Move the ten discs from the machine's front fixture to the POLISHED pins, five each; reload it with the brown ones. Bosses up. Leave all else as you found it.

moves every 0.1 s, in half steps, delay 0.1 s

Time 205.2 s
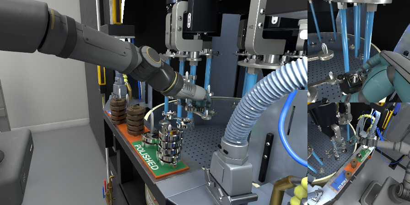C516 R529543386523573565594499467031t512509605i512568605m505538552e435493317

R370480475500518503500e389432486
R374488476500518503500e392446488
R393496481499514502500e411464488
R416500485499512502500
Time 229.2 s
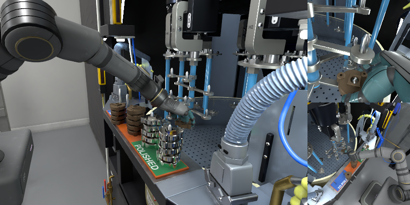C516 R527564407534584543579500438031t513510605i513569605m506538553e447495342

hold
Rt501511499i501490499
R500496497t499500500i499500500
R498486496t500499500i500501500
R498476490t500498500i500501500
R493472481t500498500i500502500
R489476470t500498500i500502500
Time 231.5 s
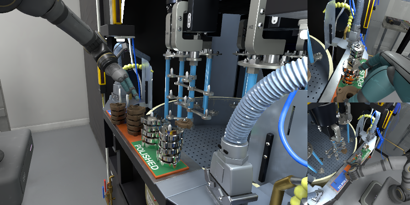C516 R484539400553584512522500402053t513493604i512582606m506536562e427474350

hold
hold
hold
hold
R513524500t500507500i500498499
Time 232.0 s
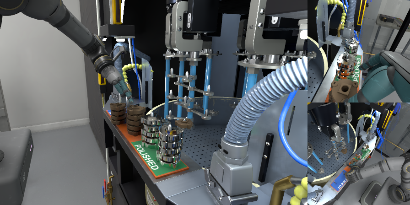C516 R482541400554584510517500402053t513493604i512582606m506536562e428475351

R523548501t500512500i500492499
R524560502t500512500
R518554500t500512500
R508534499t500505500i500494499
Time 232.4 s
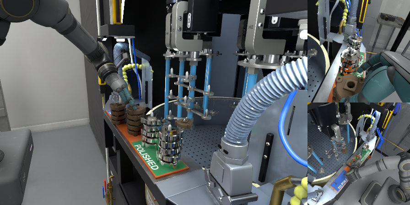C516 R485547400554584509517500402038t513505604i512574606m506536562e431478353

Rt500501500
Rt500499500i500494500
Rt500503500
Rt500512499i501490499m500500498
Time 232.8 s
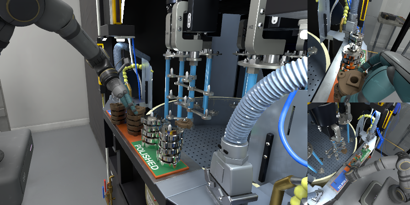C516 R485551400554584509517500402034t513507604i512570605m506536562e433479354

Rt501520498i502483498m500500497
Rt501520498i502482498
Rt501521497i502480497m500500497
R501494498m500500497
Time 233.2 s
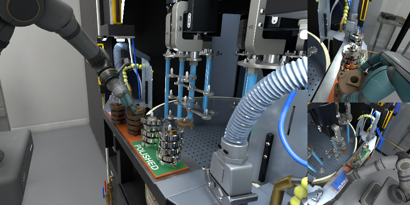C516 R485551400554584510517500402031t513509605i513569605m506536559e433479354

R501488498
R501482498m500500497
R501476498
R500468500
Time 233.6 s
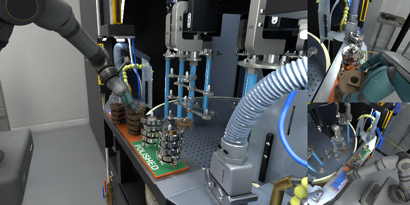C516 R485549400554584510517500402030t512510605i513569605m506536556e433479353

R503456503500498500500m500501498e488490493
R520452520500488500500
R540458539500476500500
R558492559500466500500
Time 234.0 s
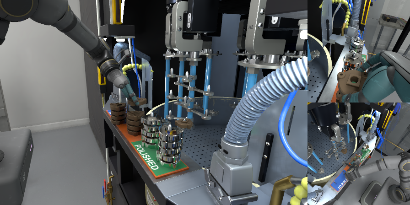C516 R487543402553584511521500402031t512510605i513569605m506537554e431477352

R566530568500462500500
R570562569500460500500
R567574566500462500500
R557570556500466500500
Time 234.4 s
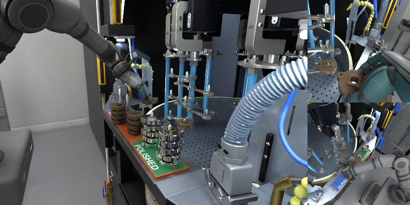C516 R496546412550584520538500407031t512510605i513569605m506537553e436482356

R542556543501474498500t503520497m500500499
R525534526501484498500
hold
hold
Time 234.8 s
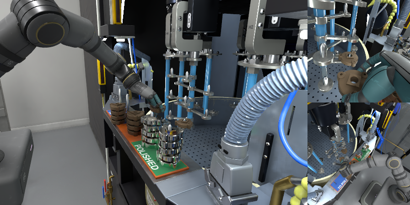C516 R504556421546584528552500415031t513510605i513569605m506537553e442489359

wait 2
R501498498
R503498500
R516498508
R530498517
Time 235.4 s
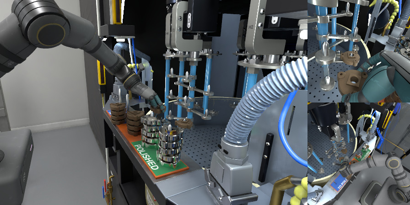C516 R504556421546584529553500415031t513510605i513569605m506537552e442490360

R545500527
R552500531
R551502530
R542506525
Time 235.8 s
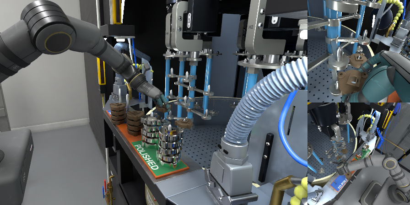C516 R510557425546584529553500415031t513510605i513569605m506537552e444494364

R528514516
R515522507t503520497i501480497e511526509
R504532501
R501536498
